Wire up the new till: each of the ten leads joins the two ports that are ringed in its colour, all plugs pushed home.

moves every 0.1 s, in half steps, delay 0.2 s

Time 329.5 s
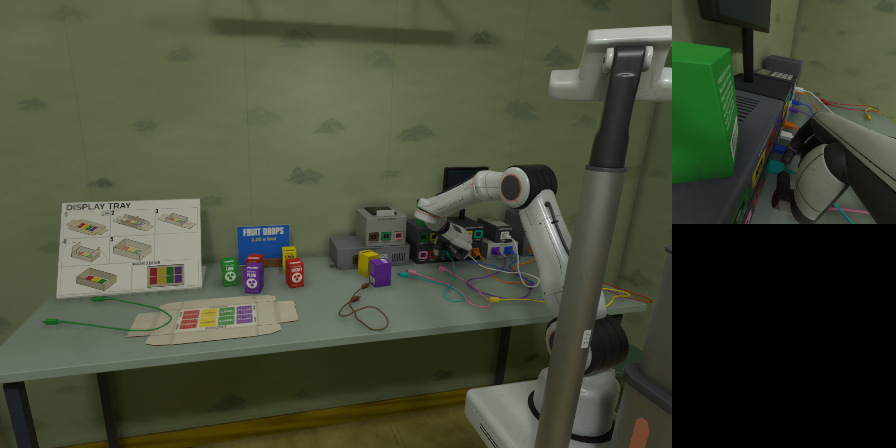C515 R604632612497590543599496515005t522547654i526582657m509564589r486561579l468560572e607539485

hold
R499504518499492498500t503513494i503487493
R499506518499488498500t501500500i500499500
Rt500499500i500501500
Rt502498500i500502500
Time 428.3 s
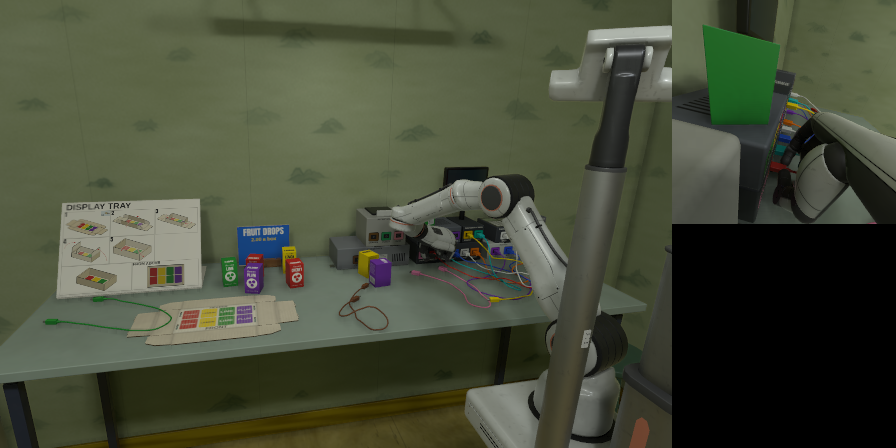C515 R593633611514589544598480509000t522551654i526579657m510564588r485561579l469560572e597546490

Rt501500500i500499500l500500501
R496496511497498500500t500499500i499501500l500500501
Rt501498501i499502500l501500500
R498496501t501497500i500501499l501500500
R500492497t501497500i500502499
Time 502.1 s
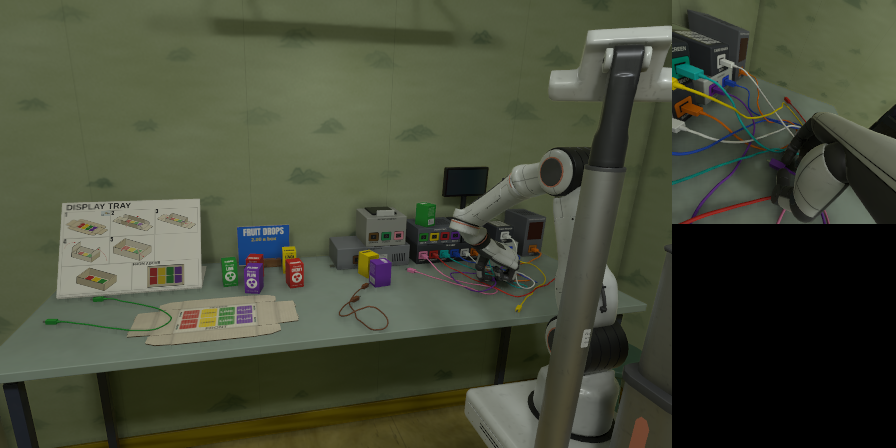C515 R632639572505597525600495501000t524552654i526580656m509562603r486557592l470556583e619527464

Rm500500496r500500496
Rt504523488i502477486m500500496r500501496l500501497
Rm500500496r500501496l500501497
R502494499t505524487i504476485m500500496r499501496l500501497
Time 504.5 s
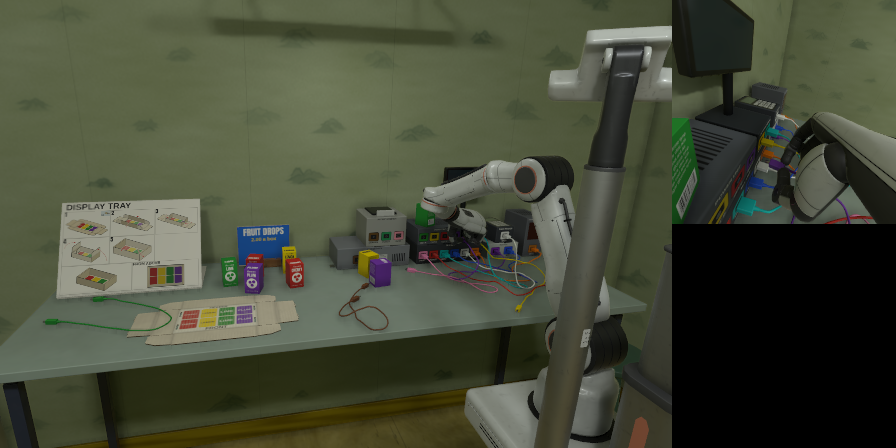C515 R615615606512588545597481513000t524553654i527580657m509564589r485561579l469559572e611533476

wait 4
R498496507500494500500
R495496516497490500500t506524486
R496496518497492500500
R498498517
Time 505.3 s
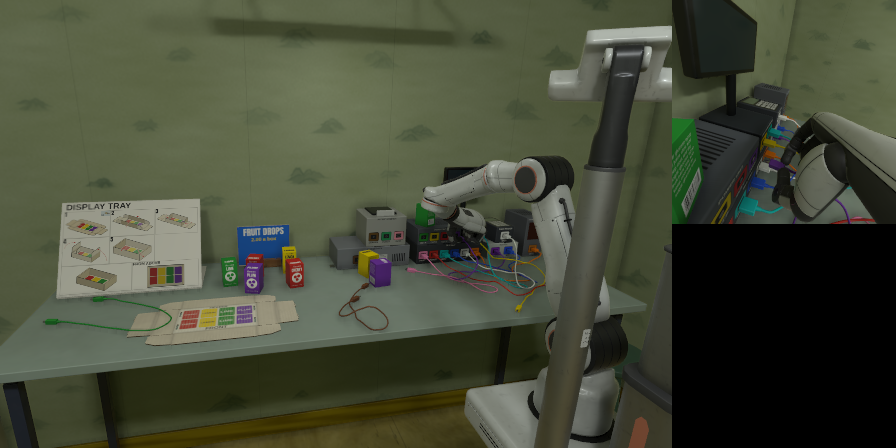C515 R614615607510589545597481516000t524553654i527580657m509564589r485561579l469559572e611533476

R498498514
R498498511
R498498511
R499498508
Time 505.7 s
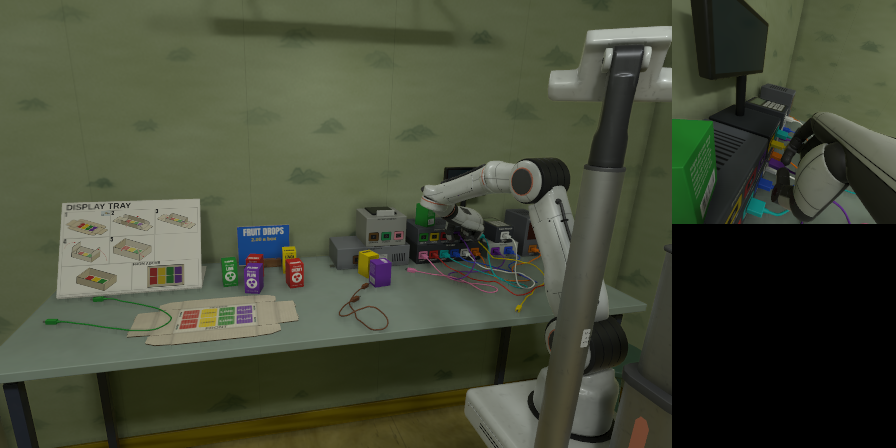C515 R614615611510589544596481518000t525552654i527580657m509564589r485561579l469559572e610534479

R499498506
R501496504503502500500
hold
R501496504
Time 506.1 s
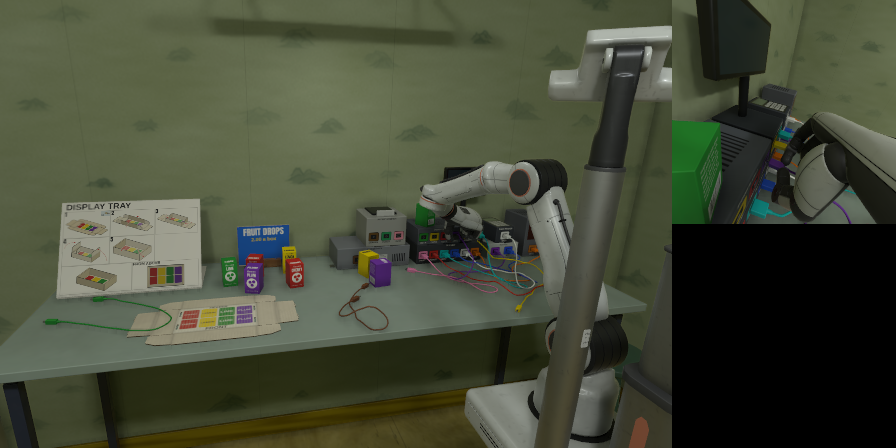C515 R613615612510589544597481518000t525552654i527580657m509564589r485561579l469559572e610535480

hold
hold
hold
R500496503
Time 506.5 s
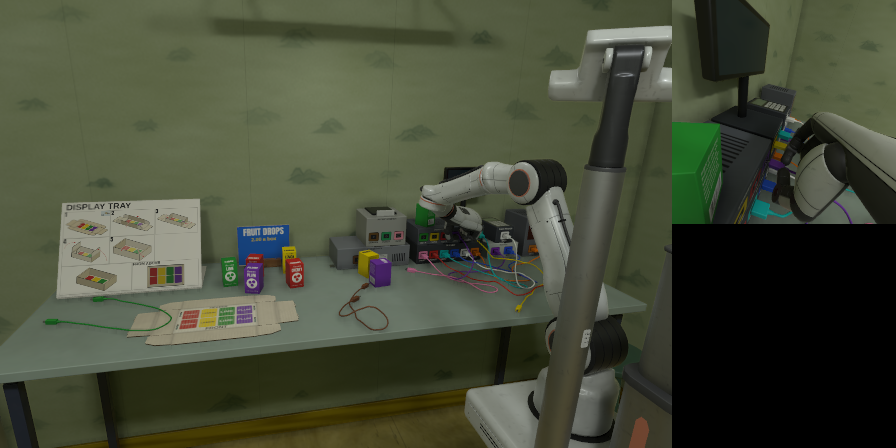C515 R613615613510589545597481517000t524552654i527580657m509564589r485561579l469559572e610536481

hold
hold
hold
hold
hold
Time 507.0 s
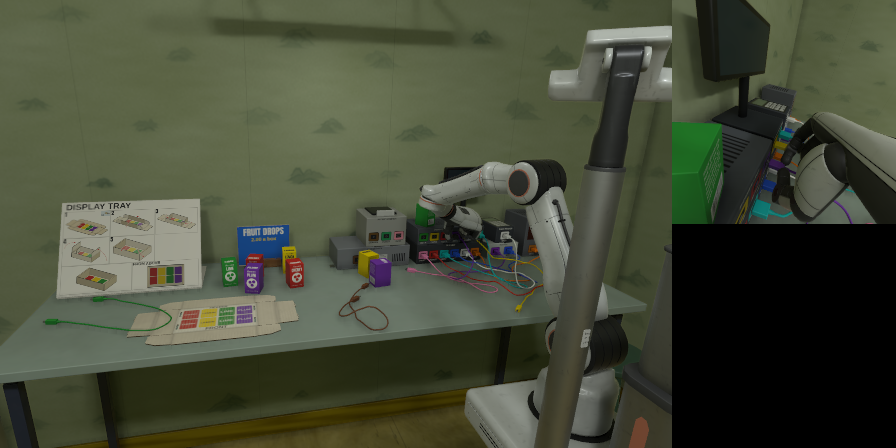C515 R613615613510589545597481517000t524553654i527580657m509564589r485561579l469559572e610536481

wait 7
R502496503
R502496506
R500496507
R502496509
R500496510
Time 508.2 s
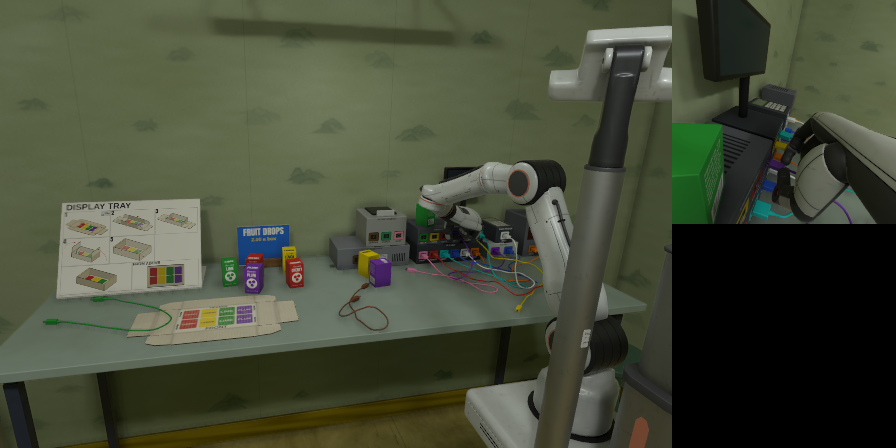C515 R613615613510589545597481517000t524553654i527580657m509564589r485561579l469559572e610536481

R500496510500502500500
R498498511
R497500512t508525487
R497500510500500500500
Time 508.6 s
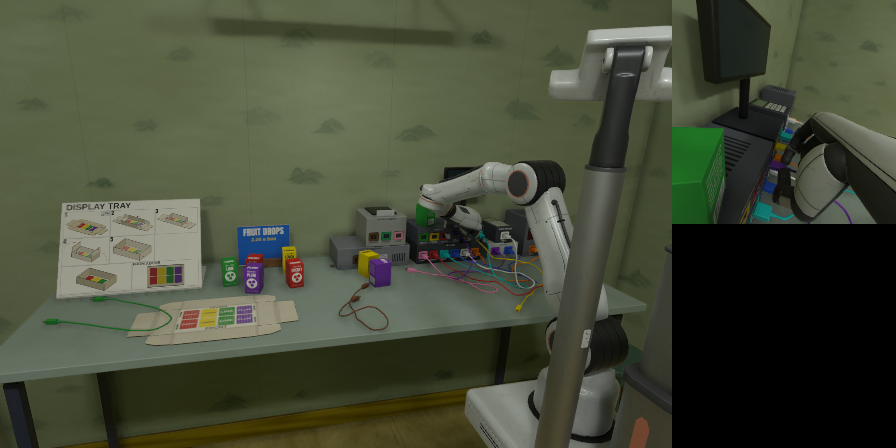C515 R613614614510589545597481516000t523553654i527580657m509564589r485561579l469559572e609536482

hold
hold
hold
R498500507498506504500
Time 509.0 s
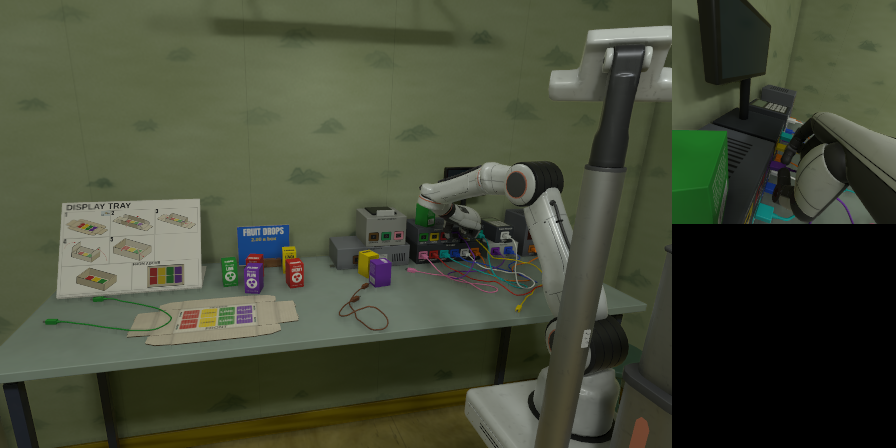C515 R613614615510589545597481515000t523553654i527581657m509564589r485561579l469559572e609537483

R498498507499512506500
R498500507500506497500
R496500508500498490500
R496502508501494492500
R496504508500496497500
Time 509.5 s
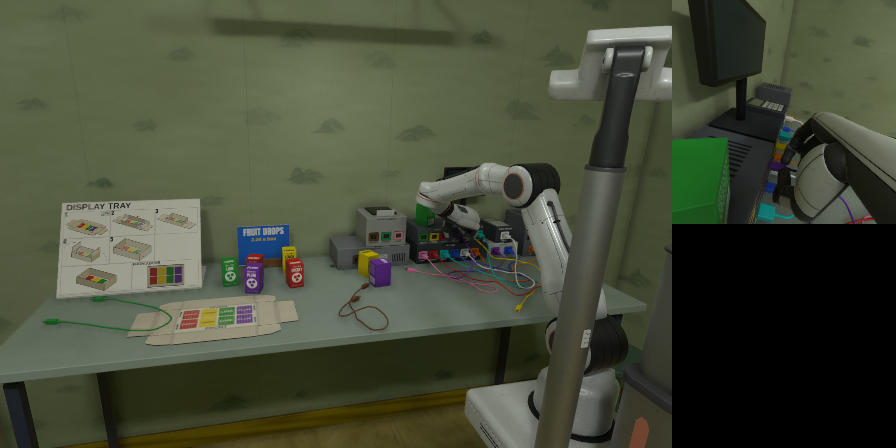C515 R613614615512589544598482510000t523553654i527581657m509564589r485561579l469559572e608538484

R498504507499504506500
R498502507498508511500
R497500510496502505500
R496498508498496497500
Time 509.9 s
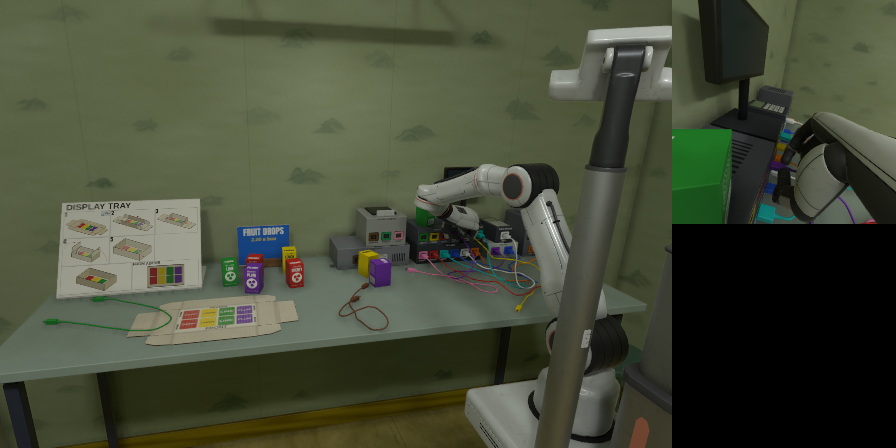C515 R613615615513588545597480511000t523553654i527581657m509564589r485561579l469559572e608538485

R496498508t505524487i505475484
R496498508500496497500
hold
hold
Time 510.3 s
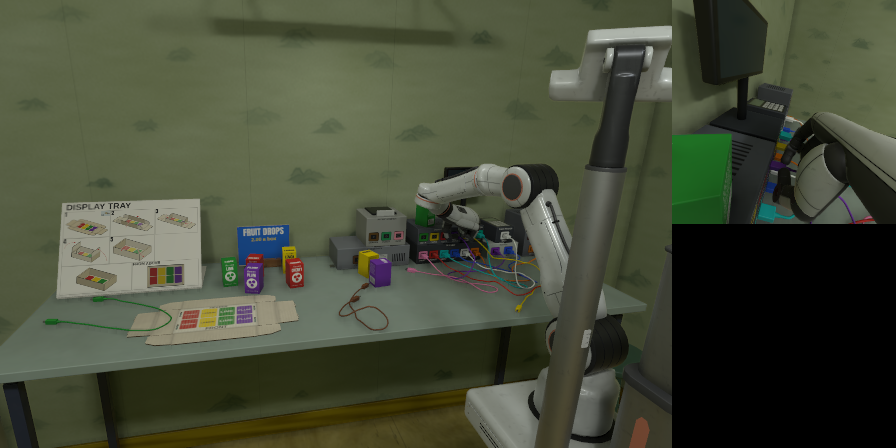C515 R613615615512589544598481510000t523553654i526581657m509564589r485561579l469559572e608539485

R498500501
R499498498500496500500
R499498496
R501498494
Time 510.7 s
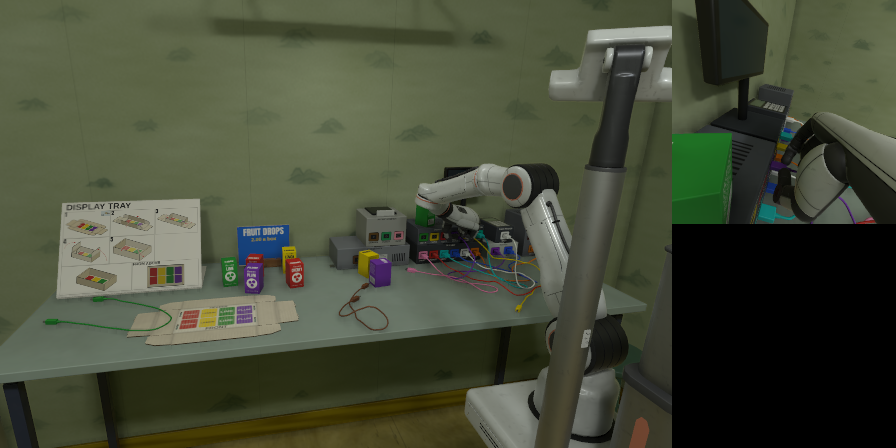C515 R613615615512589545598481511000t522553654i526581657m509564589r485561579l469559572e608538485

R499500498
R496500505497502500500
R496500511t504521488i505478485
R495500516500502500500t505524486i506475483
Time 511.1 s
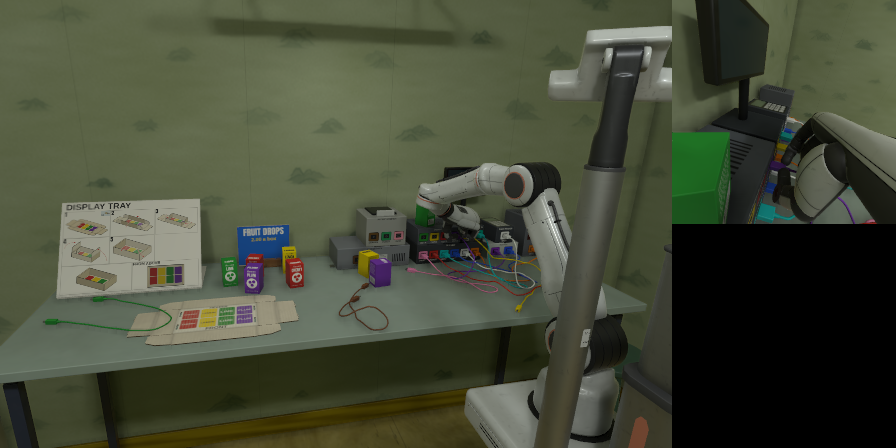C515 R613615615511589545597481513000t523553654i526581657m509564589r485561579l469559572e608538484

R495498514
hold
hold
R494496509499498498500t504512494i503487492
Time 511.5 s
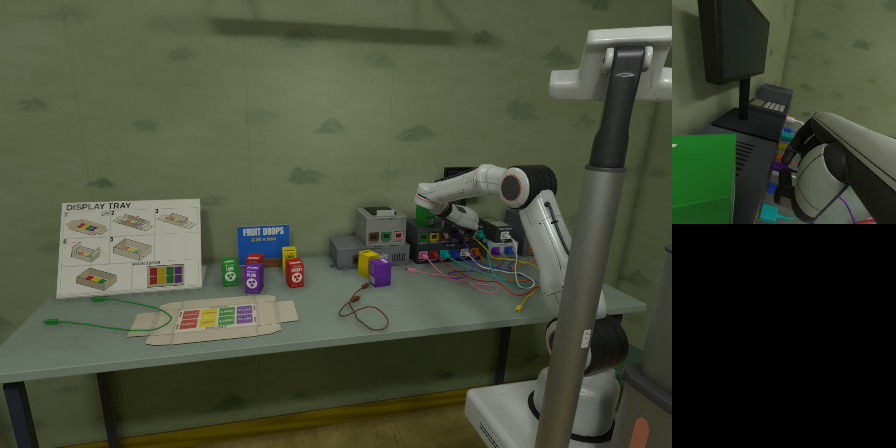C515 R613615616513589544598481510000t521553653i526581657m509564589r485561579l469559572e608539486

R494496509499496498500t500500501i500499500
R493496508t500499500i500501500
Rt501497500i500501500
R497496502i500501499
R499492498t500497500i500501499
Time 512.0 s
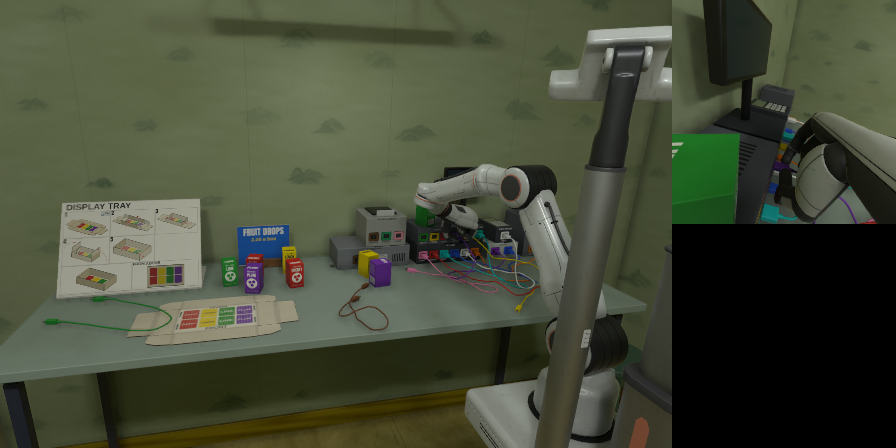C515 R612615617512589544597481512000t521553654i525583658m509564589r485561579l469559572e608539486

R499482496t500499500
R503472490
R506464478499498508500i500501500m500499504r500499502l500499502
R511460464498496517500t502499501m500498509r501496505l501496504
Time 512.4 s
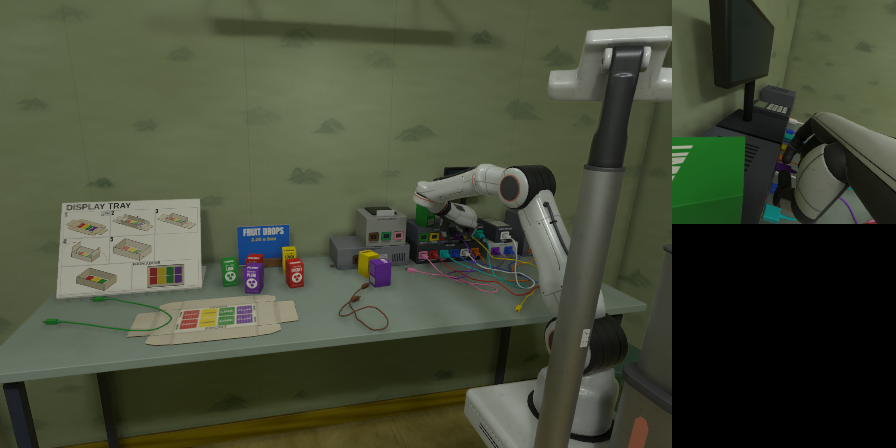C515 R611613617512589544597481512003t521550653i525585657m509564589r485561579l469559572e607539486

R514464456496496521500i500500499m500497511r501498508l500497507
R513476458496496521500t502499501m499499510r501499505l500499504
R509488468497496515500m500500503r500499503l501500503
R505492481497498510500t501500500m500500503r499500503l501500502
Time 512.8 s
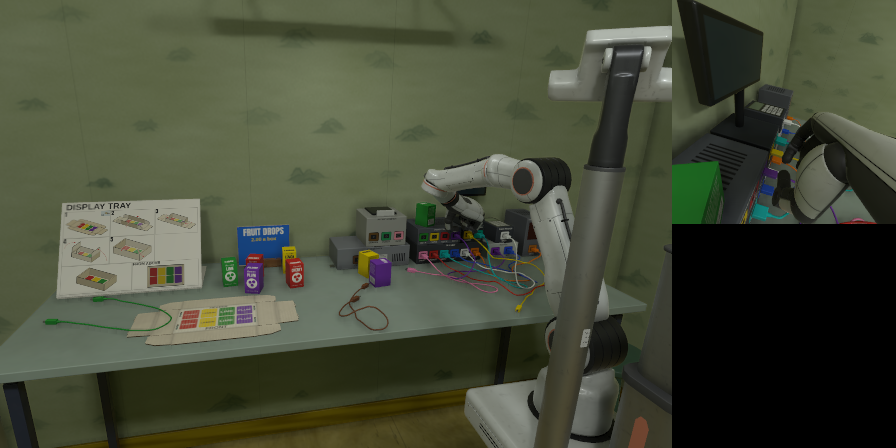C515 R613606611502590543599491514003t523549654i525585657m509562598r486557584l469556577e612533477

R504496492499498506500t501500500m500500503r499500503
Rr500500503l500500502
Rm500501502r500500503l500500502
Rr500500503l501500502
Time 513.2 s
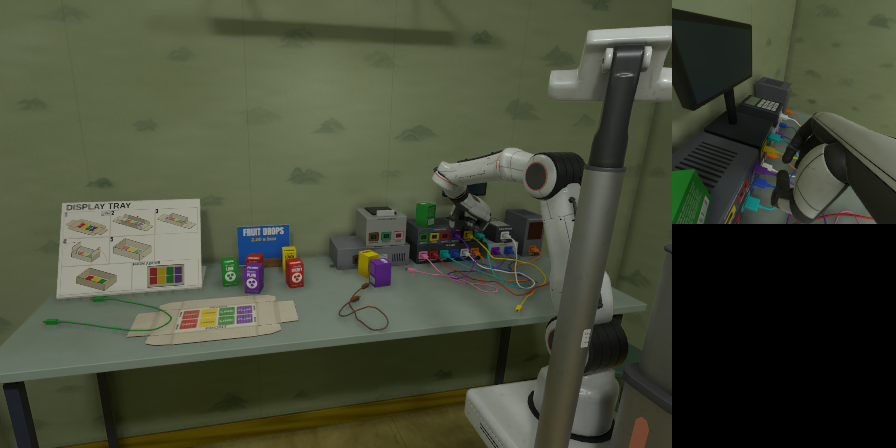C515 R613604606494591541599499517003t524549654i525585656m509561603r486557589l469556580e615530472

R505498496500502500500t500497500i499503500m500501501r500500503l501500503
R523502490500508500500t500495500i499504500
R545506483498516501500t500496500
R569508478498524501500
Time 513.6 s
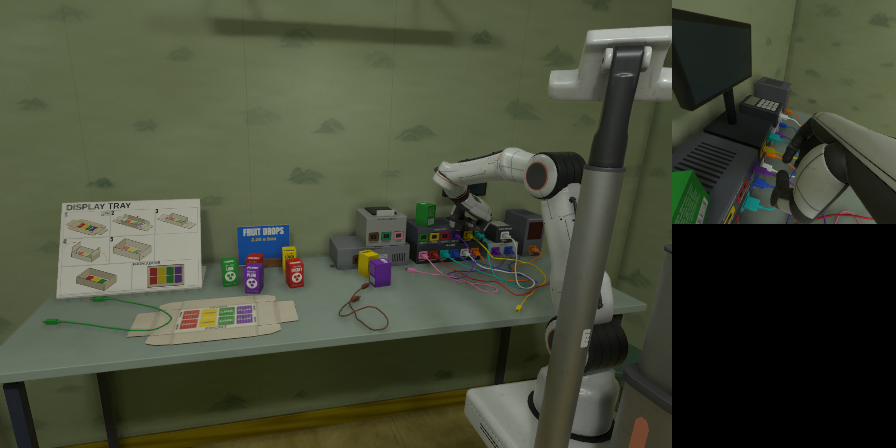C515 R614604606494591541599499516004t524548654i525586656m509562605r486557593l470556583e615530472

R587506472500530500500
R593502470499532498500
R594500469499534498500
R594500469499536498500
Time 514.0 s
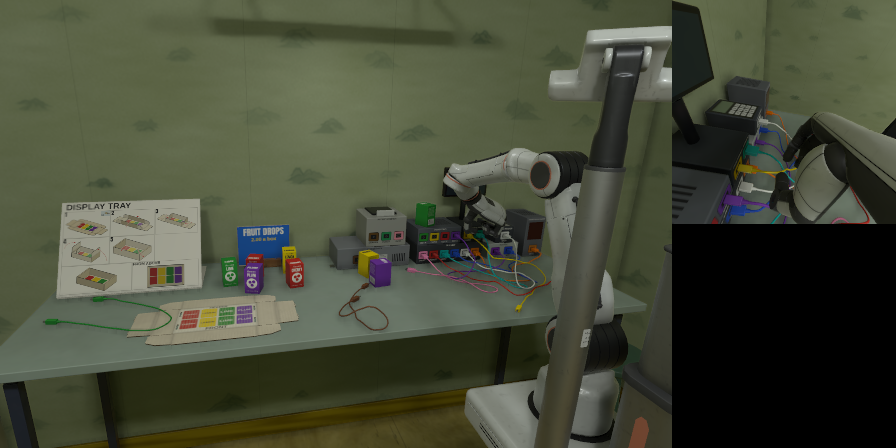C515 R630606601501591542600500497010t524544654i525589657m509562605r486557594l470556584e618530471

R594502469499534498500
R594504469499534498500
R595508470499534498500
R595510470499534498500
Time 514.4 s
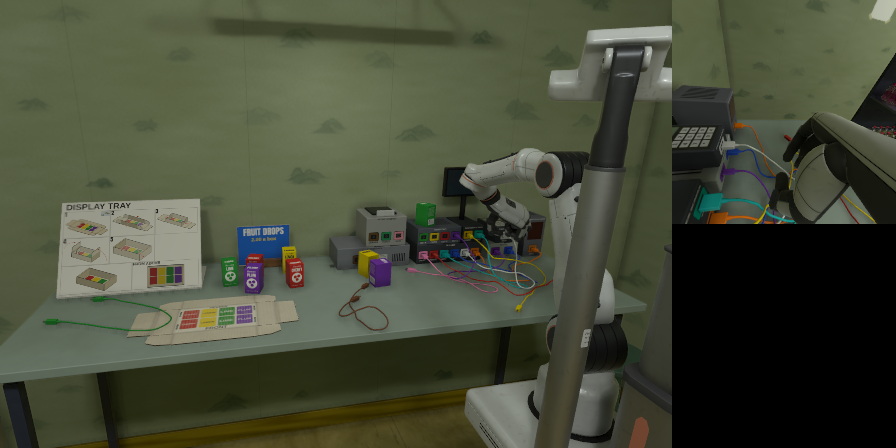C515 R651606595512591540596500472010t524544654i525589657m509562605r486557594l470556584e621530473

R594514471500534497500
R588522471500534497500
R582536473498530497500
R567556479498524497500
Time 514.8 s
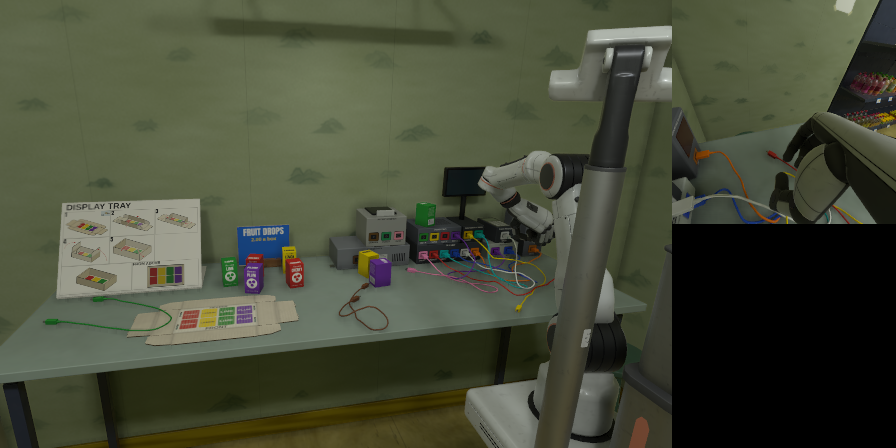C515 R669609589520591536588500452010t524544654i525589657m509562605r486557594l470556584e625532476

R546570485496516495500
R530570487496512495500
R521558491498510494500
R517542492499506496500
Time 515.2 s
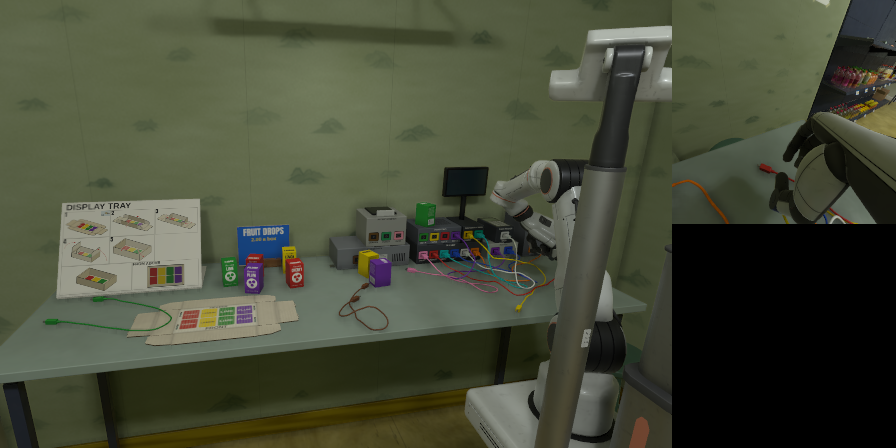C515 R685622584529591529577497436010t524544654i525589657m509562605r486557594l470556584e629535483

R512530493499504498500
R506514495
R502504499
hold
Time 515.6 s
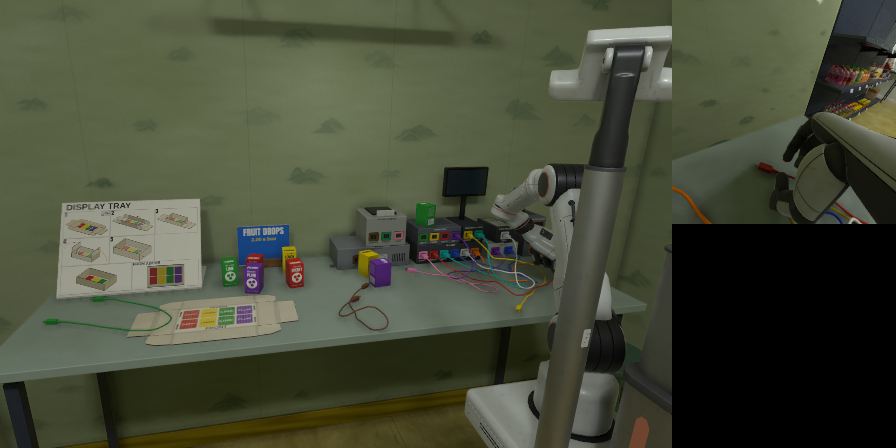C515 R689631583532591527574494433010t524544654i525589657m509562605r486557594l470556584e631539488

hold
R515506506
R527516512
R528528511
R519532508
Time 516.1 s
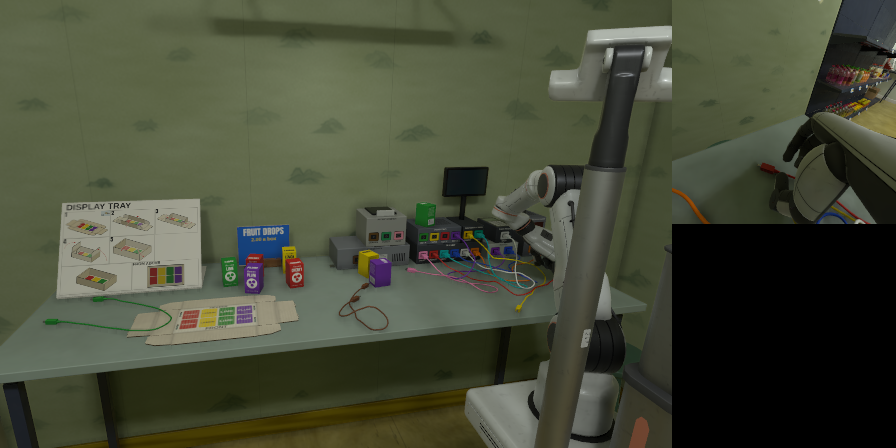C515 R691632584532591527574494433010t524544654i525589657m509562605r486557594l470556584e631539489

R510532503
R503528500
hold
R499504498
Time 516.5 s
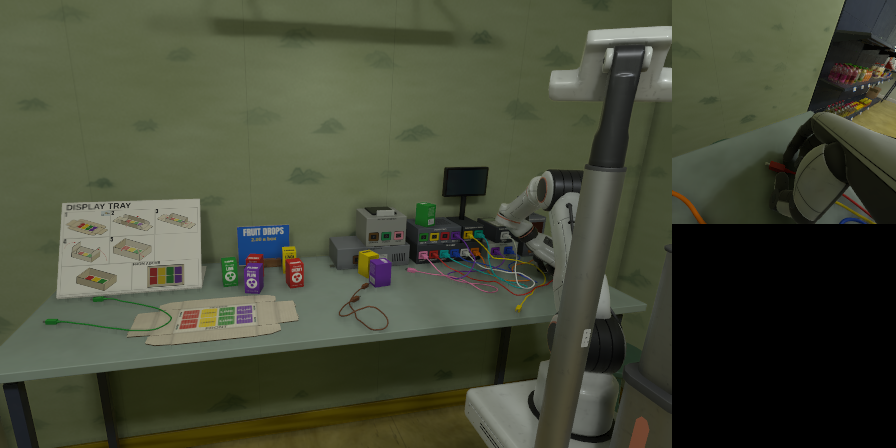C515 R694640586532591527574494433010t524544654i525589657m509562605r486557594l470556584e633543493

hold
R500502497499500498500t499499501
Rt499498502
hold
Rt499502501i500497500
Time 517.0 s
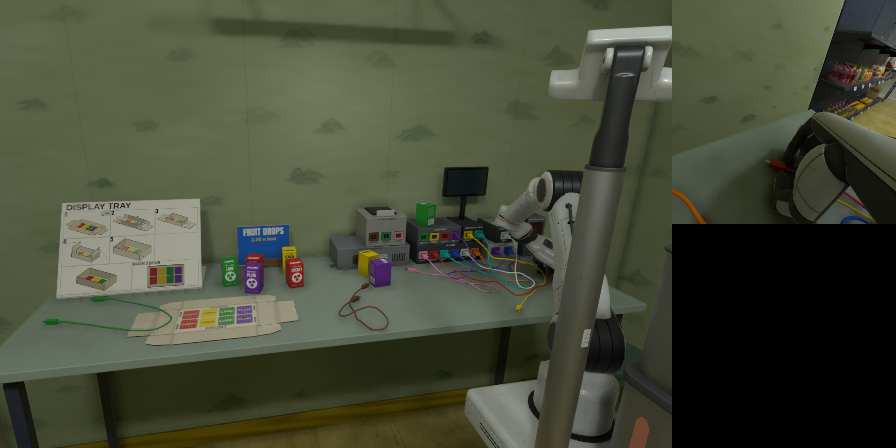C515 R694640586532591527574494433010t525545654i525589657m509562605r486557594l470556584e633543494

Rt500504501i501495500
R500504497
R500504497t499503500i500495500
Rt499502500i500495500
R500504497i501495500
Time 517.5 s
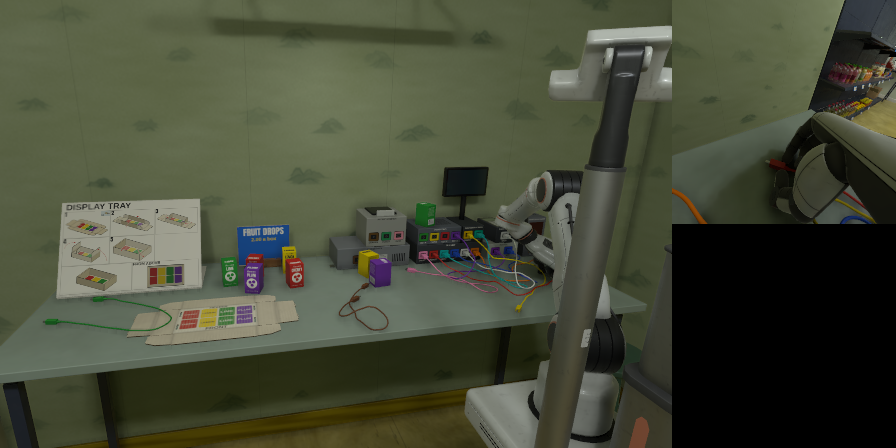C515 R694640586532591527574494433004t525548654i525585657m509562605r486557594l470556584e633543494

Rt499502501i501495500
Rt499502500i501496498
Rt500511495i502488493m500500496r500500497l500500497
Rt502521489i504480486m500499495r500500496l501500496
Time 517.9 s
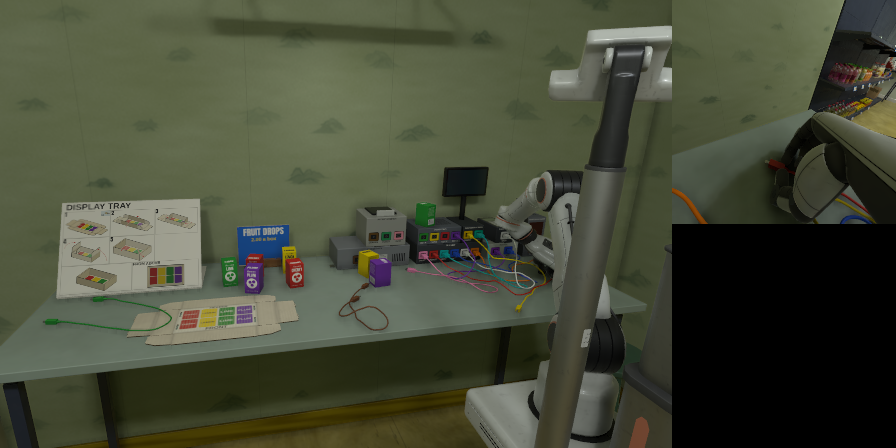C515 R694641586532591527574494433000t526550654i526581657m509562605r486557594l470556584e633543494

Rt502523487i504478485r500500496
Rt503524488i505477486m500500495r500500496l501501496
Rt502524488m500500495r500500496
Rr500500496l501501497
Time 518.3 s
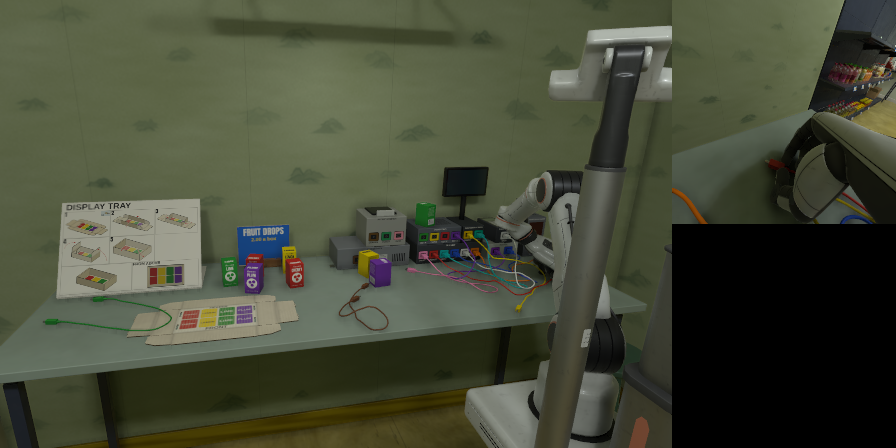C515 R694641586532591527574494433000t526551653i527579656m509561601r486557590l470556581e633543494

Rm500500496r500501496l500501497
Rm500500496r499501496l500501497
hold
Rm500501496r499501497l500501497
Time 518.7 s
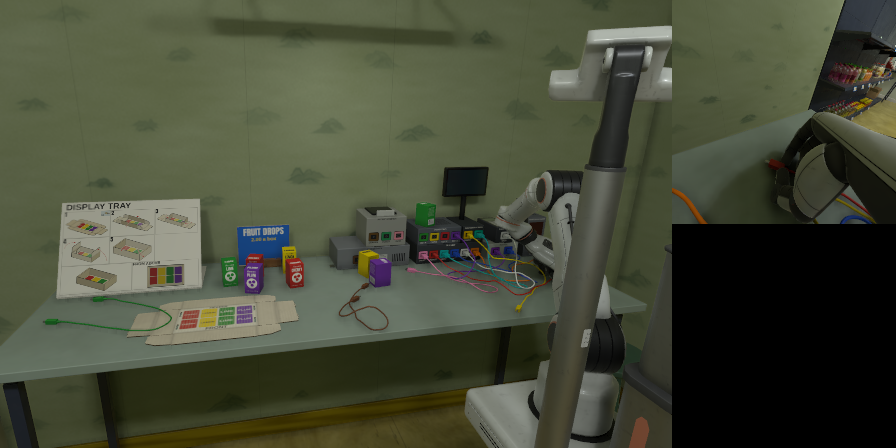C515 R694641586532591527574494433000t526551654i526579656m509562595r487557585l470557576e633543494

hold
R500500497
R501480492500498500500t503524487m500502499r500502498l500501499
R501454484501494502500
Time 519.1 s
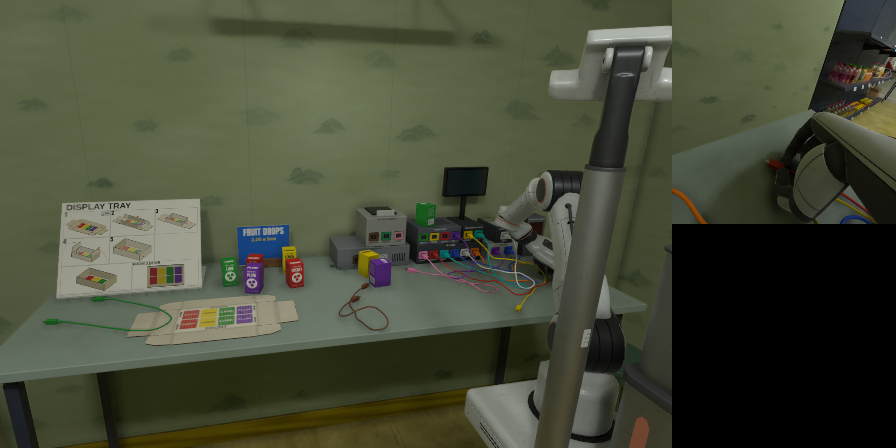C515 R694641586532591527574494433000t526551654i526579656m509562590r486558581l469559573e633543494

R495428471505490504500t503522489i505479487m500501499
R490416457505486506500t503524487i505476485r500502499
R478414451504482505500
R465416451501478502500
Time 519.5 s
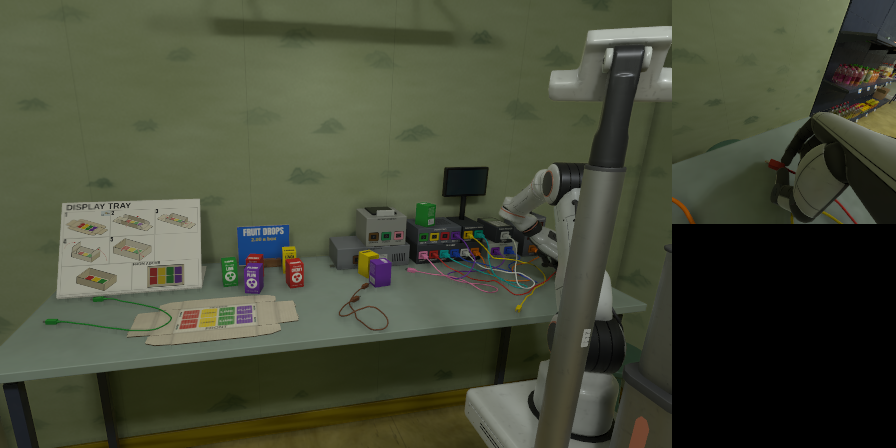C515 R694632583530591530577496436000t525552654i526579657m509564589r486560580l469560572e633538486

R455420454498476501500
R452420456498476501500
R447426463500476500500
R435436471500474500500
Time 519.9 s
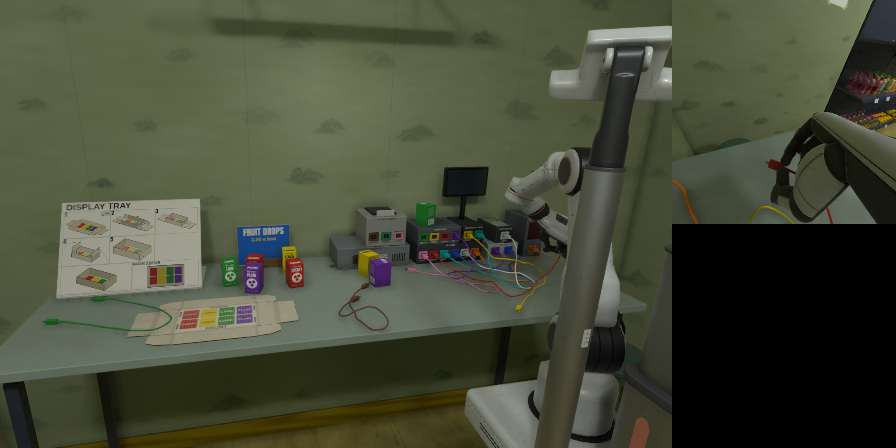C515 R685612572521591536587499451000t525552654i526579657m509564589r486561579l469560572e629527465

R421460492498474501500
R411482512498474501500
R407498526498474501500
R403500528498472501500
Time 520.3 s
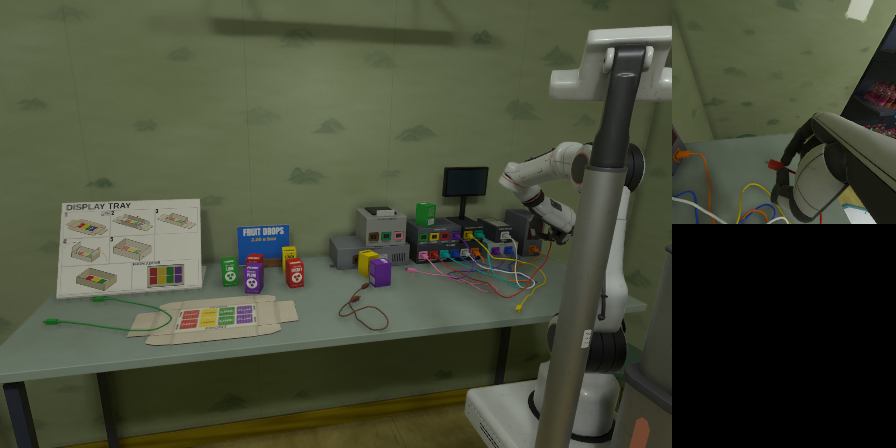C515 R670601568514591540595499469000t525552654i526579657m509564589r486561579l469560572e626523448

R403500528500472503500
R405500527501472502500
R406500529501472502500
R407502530501474502500
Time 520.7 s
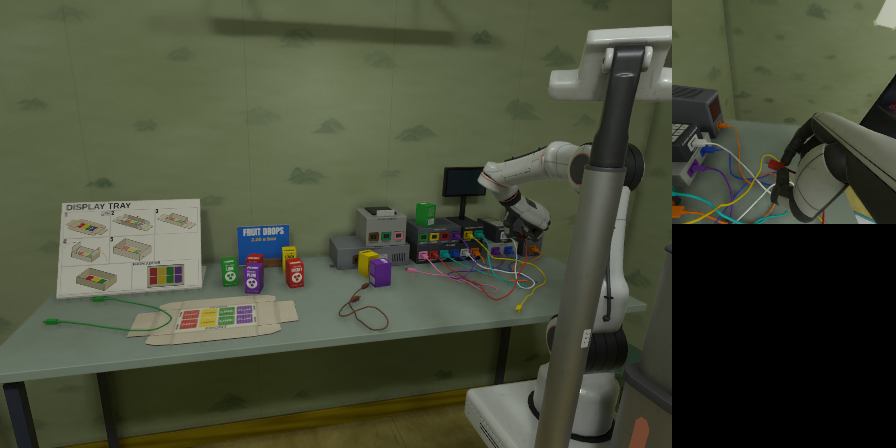C515 R649601574506591541599499489000t525552654i526579657m509564589r486561579l469560572e625523446

R407508536500478497500
R408516545502482493500
R413524551504488489500
R418526555505492486500
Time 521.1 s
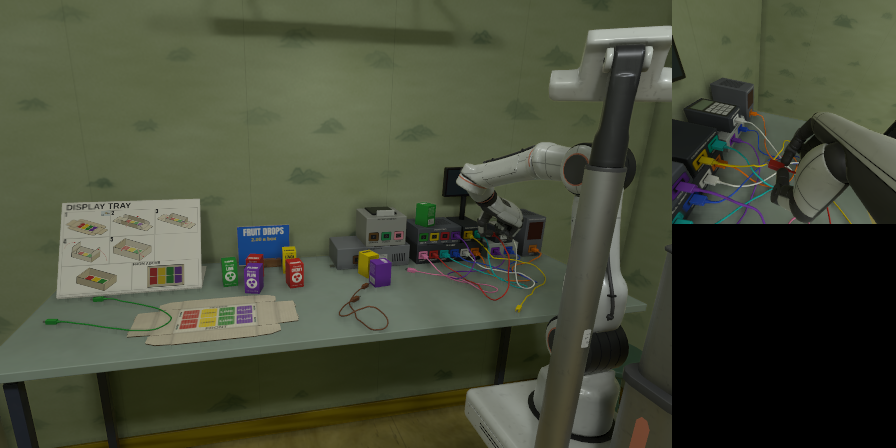C515 R631601580501591541600497504000t525552654i526579657m509564589r486561579l469560572e622523449

R424530555503494485500
R433530554505494486500
R448532550503494490500
R467530543504496495500
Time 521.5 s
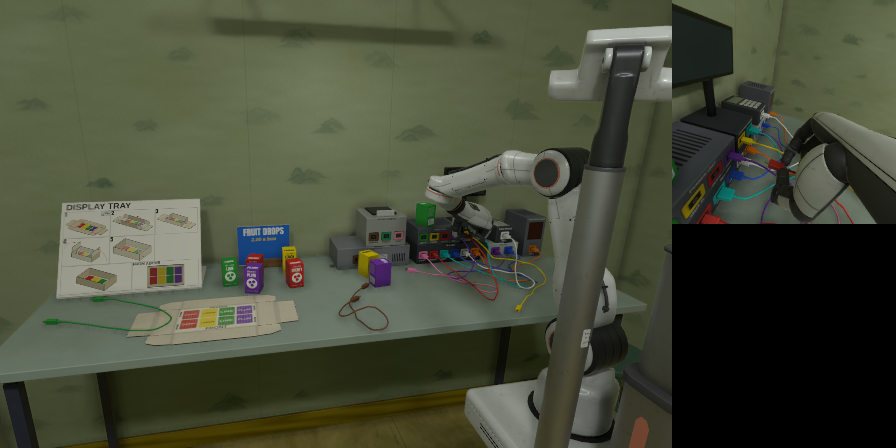C515 R611608593509590543598484511000t525552654i526579657m509564589r486561579l469560572e615527463

R484528535
R494520525
R498510514
R499502508t503521489i504480488l500500499
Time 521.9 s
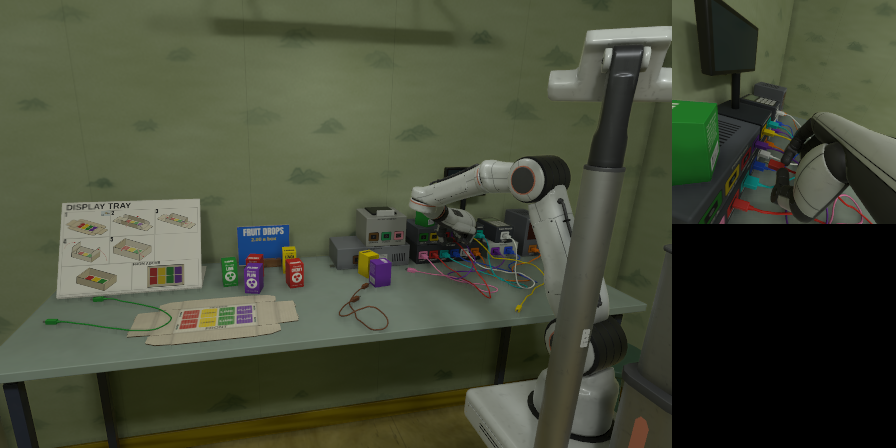C515 R605614602512589545597480513000t525552654i526579657m509564589r486561579l469560572e608533474

R501498504t503517491i503484490m500501498r499501498l500501498
R502496503t502512494i502488494m500501497
Rt502511495i502490495m500501499
R502498499m500500501l501499501
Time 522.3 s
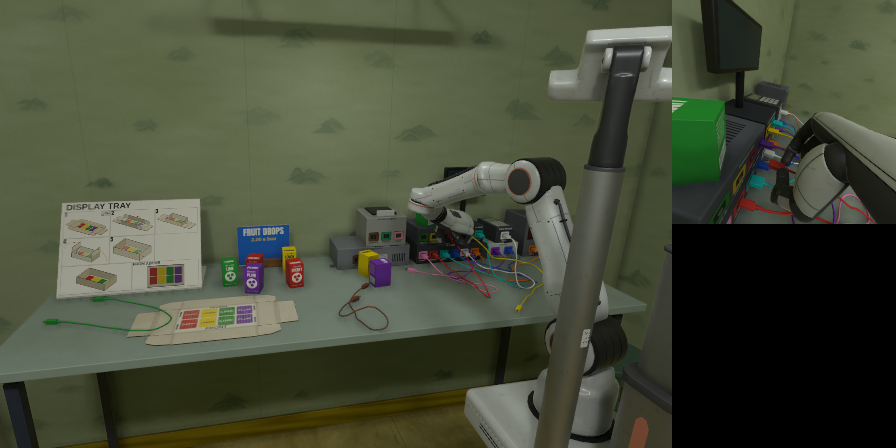C515 R604615604512588545597480513000t526552654i526579657m509565588r486562578l468560571e607534477

hold
Rm500499501r500500501
R502498499
R502496506496494498500
R501496514492488499500
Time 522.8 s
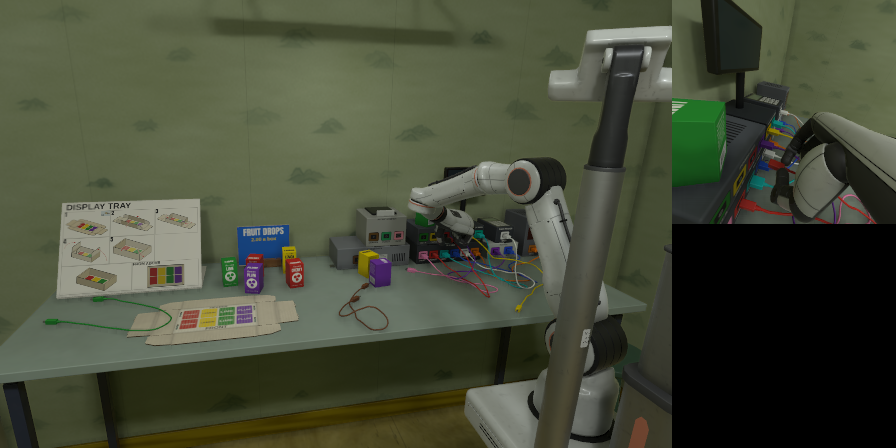C515 R604615604512588545597481513000t526551654i526579657m509565588r485562578l468560571e607534477

R501496517493490500500
R499496518
R498498514
R498498511
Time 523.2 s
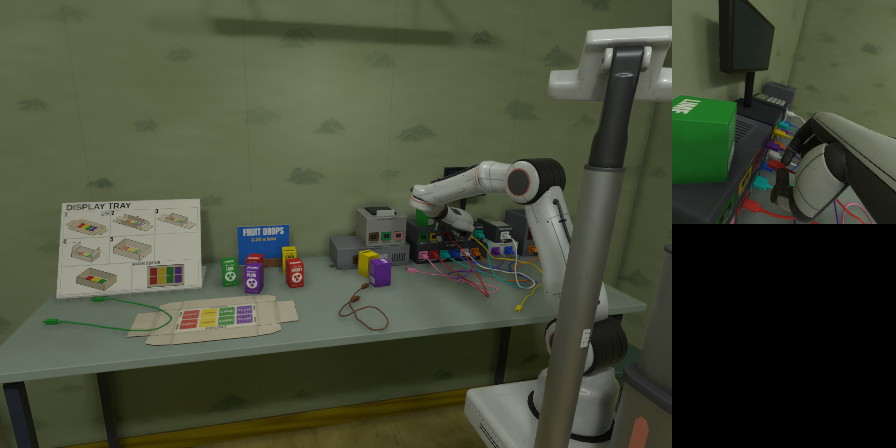C515 R604615607509590542596481520000t526551654i526579657m509564588r486562579l469560571e607535478

R499498508
R499498508
R499498506
hold
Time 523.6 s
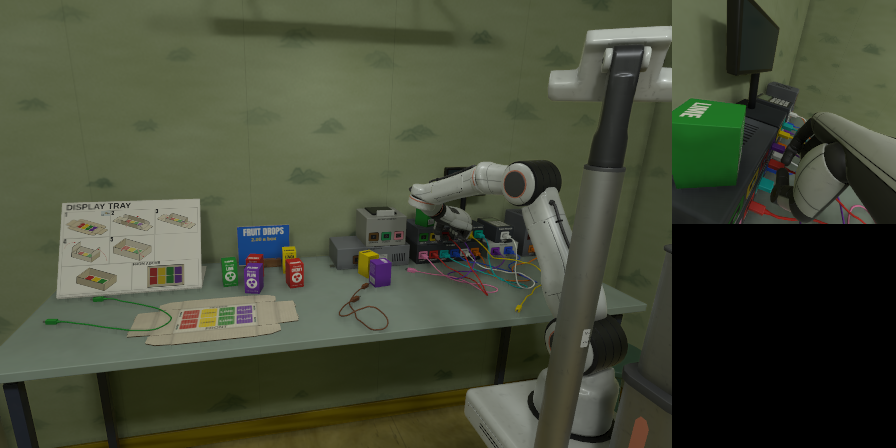C515 R603615610509590542596481520000t526551654i526579657m509564588r486562579l469560571e607536480

R501498502502500499500t502514493i502487493m500500501l501500501
Rt503516491i503485491
Rt504519490i504482490
R498498501t504521489i504480488
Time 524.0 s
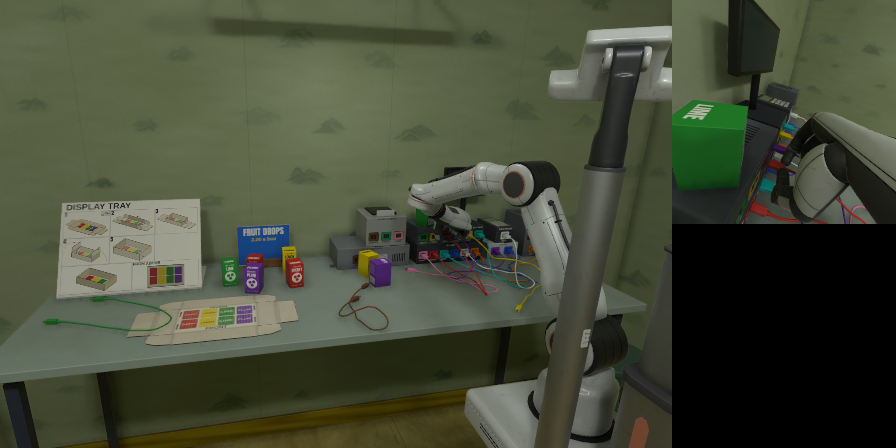C515 R603615610510590542596480520000t525551654i526579657m509564588r486562579l469560572e606536481

R498498501500502500500t504523487i505478486
R501498502t504525486i505477485
hold
hold
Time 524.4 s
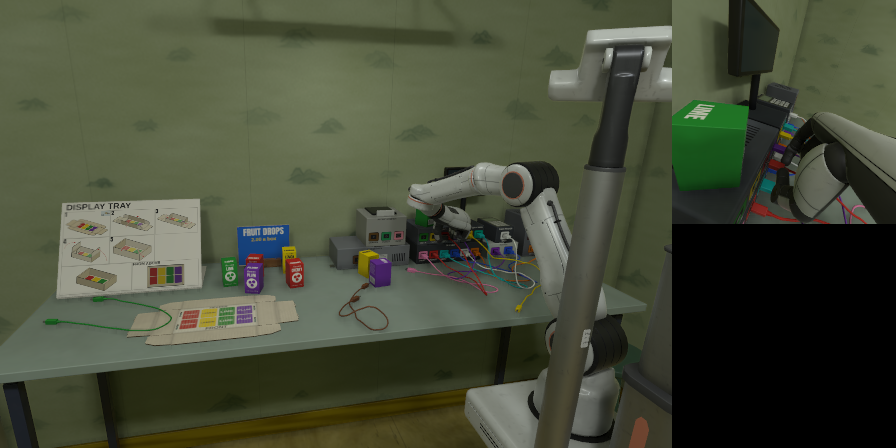C515 R603615611510590542596480519000t525552654i526579657m509564589r486562579l469560572e606537481

R500498500
hold
hold
hold
